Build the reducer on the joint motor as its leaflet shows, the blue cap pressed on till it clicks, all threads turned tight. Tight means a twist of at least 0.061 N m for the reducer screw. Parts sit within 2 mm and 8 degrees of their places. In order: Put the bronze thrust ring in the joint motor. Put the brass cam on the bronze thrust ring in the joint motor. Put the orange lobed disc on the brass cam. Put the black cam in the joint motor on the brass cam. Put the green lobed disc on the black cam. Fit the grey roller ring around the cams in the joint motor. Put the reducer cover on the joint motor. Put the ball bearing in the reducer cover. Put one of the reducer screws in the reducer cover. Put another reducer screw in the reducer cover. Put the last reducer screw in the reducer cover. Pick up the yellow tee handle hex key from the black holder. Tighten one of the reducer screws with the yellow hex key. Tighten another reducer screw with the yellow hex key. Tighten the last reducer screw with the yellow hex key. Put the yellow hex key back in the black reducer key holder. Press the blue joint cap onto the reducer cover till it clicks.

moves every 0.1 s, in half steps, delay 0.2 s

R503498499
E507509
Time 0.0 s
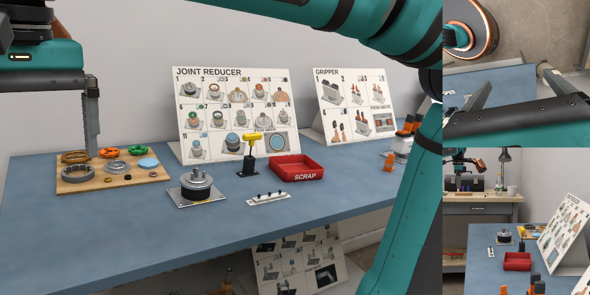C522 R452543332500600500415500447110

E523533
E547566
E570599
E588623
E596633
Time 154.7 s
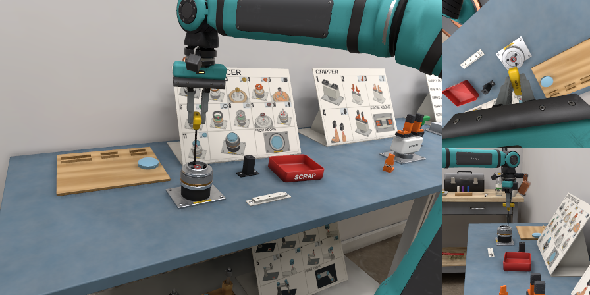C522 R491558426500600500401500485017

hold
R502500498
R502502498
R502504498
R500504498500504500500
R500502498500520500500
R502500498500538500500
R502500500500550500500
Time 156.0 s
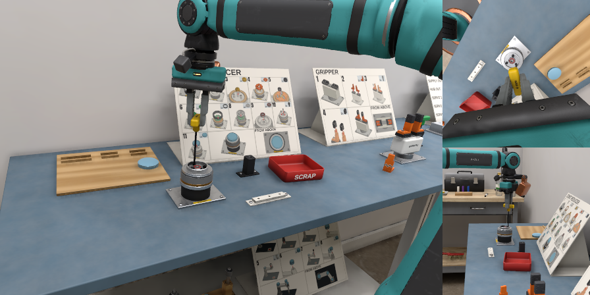C522 R491559426500600500401500517017

hold
R502498500500526500508
R502498500500550500500
R502498500500558500500
R502498499502550499500
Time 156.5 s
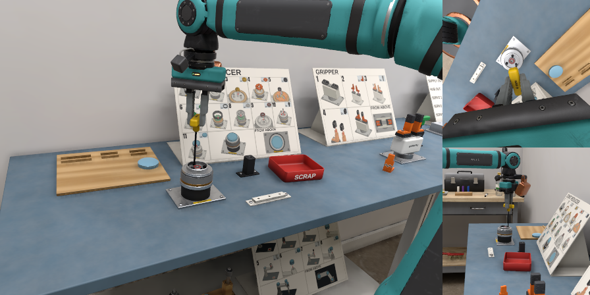C522 R491559426500600500403500525017

R502498499502532499500
hold
hold
hold
hold
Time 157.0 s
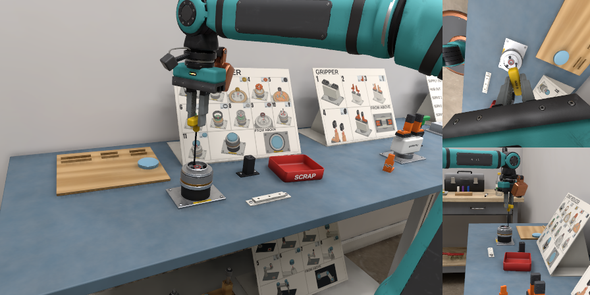C522 R491559426500600500414500551018

R502498499500528500500
R502498499500556500500
R502498499500576500500
R503498498500580500500
R503498497500570500500
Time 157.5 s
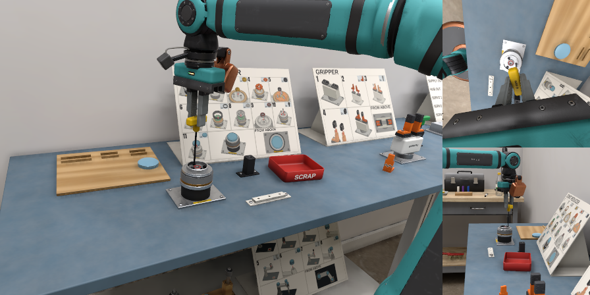C522 R491559426500600500429500570018

R501498498500554500508
R501498498500534500500
R503498499500518500508
R503498499
hold
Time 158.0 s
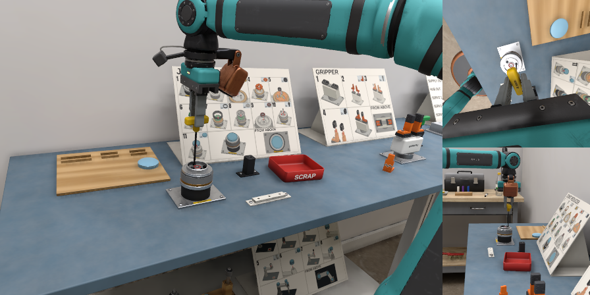C522 R491559426500600500458500591021

hold
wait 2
R501498498500466500490
R501498498500436500500
R501496498500438500500
R501494498500462500491
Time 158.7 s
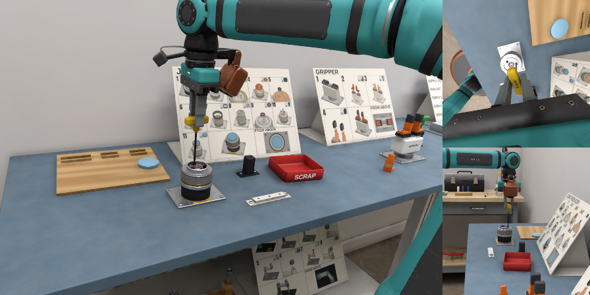C522 R491559426500600500445500583018

R501484498502484501491
R503476494501490501491
R500478470500480500500
R500486448500462500500
R500494449500430500500
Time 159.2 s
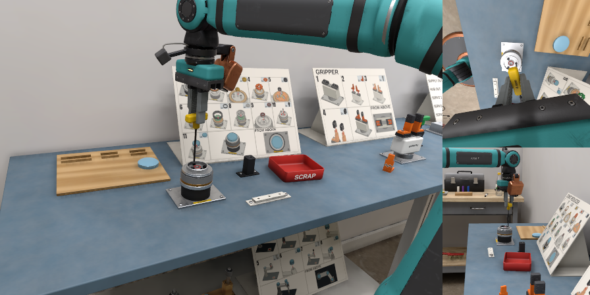C522 R491556424500600500427500569017

R501498467498400501500
R499500488498382501500
R498498496498374501500
R501498498500372500500
R502498498500370500500
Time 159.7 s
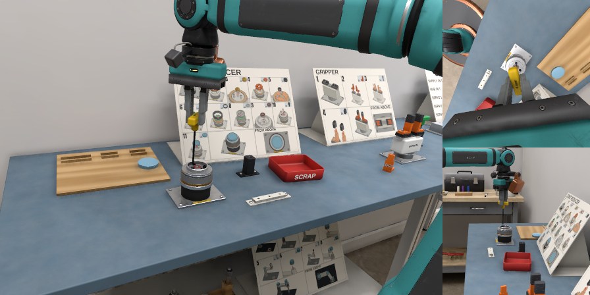C522 R491556419500600500400500500017

R502498498500370500500
R502498499500370500500
R502498496499372502500
R502498497499372502500
R503498497500370500500
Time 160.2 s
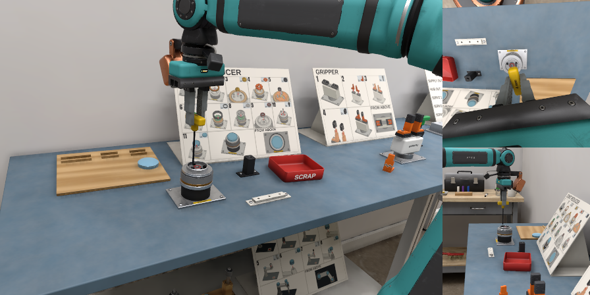C522 R491556419500600500435500424017

R503498498500370500500
R504500499500370500500
R502500498500370500500
R502498498500370500500
R502498499500370500500
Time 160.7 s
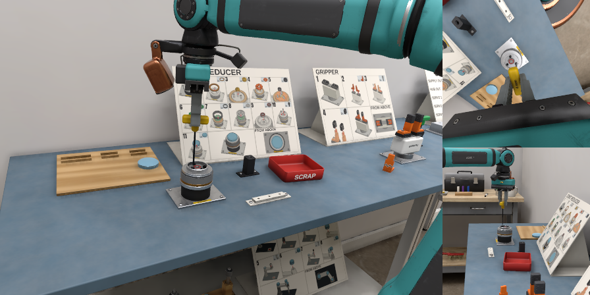C522 R491556419500600500524500403017

R504498500498372499500
R503498500498372499500
R503498500500370500500
R502498499500370500500
R502498499500370500500
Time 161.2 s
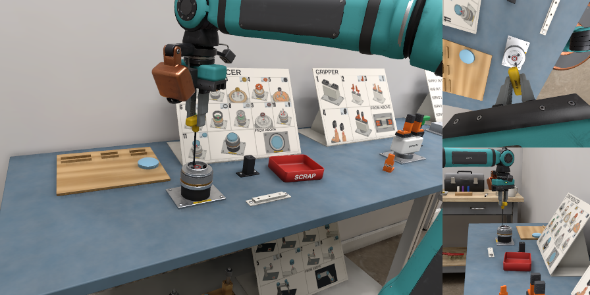C522 R491556419500600500593500463017

R502500500500370500500
R502500500500370500500
R502498500500378500500
R503498499501414498500
R501498498501454498500
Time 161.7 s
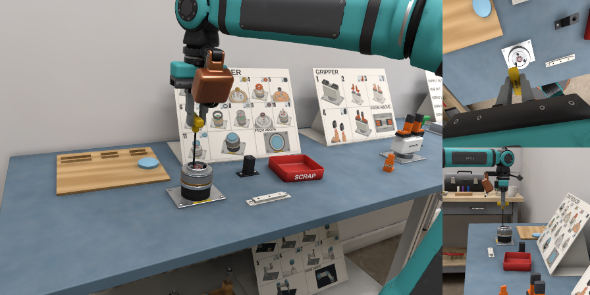C522 R491557419500600500584500554017

hold
hold
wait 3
R500500500499498501500
R500502500
R500504500
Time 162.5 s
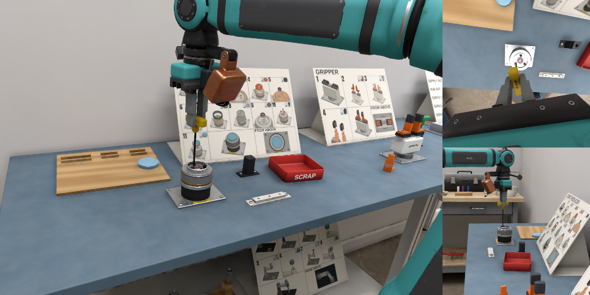C522 R491557419501600500571499570017

R501504499
R501504499500508500500
R503502497500544500500
R503500497501584499500
R503500497501614498500
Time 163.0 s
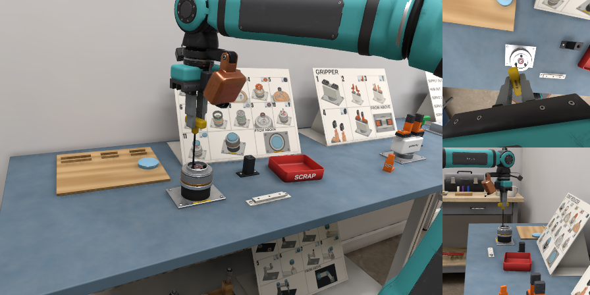C522 R491558419500600499573500569017

R501500498501628498500
R501500498500630500500
R502500498500632500500
R502500498500632500500
R502498498500632500500
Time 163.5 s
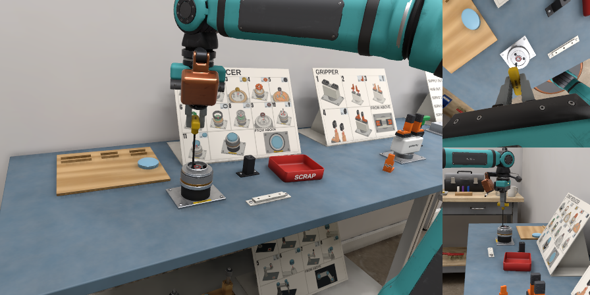C522 R491558419500600500600500492017

R501498497500632500500
R501498497500632500500
R501498499500632500500
R501498498500632500500
R501498498500632500500
